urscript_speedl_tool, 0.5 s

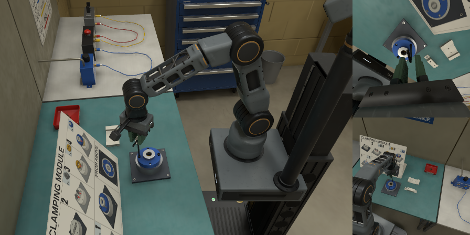R -98 742 692, -1 100 1, -92 -1 39, 20. Base. Camera 903, 3 68 73, 100 -4 0

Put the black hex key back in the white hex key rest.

speedl(in_tool([0.002, -0.040, -0.022, -0.74, -0.38, -1.61]), a=5)
rq_move(174)
set_base([0.000, 0.000, 0.000])
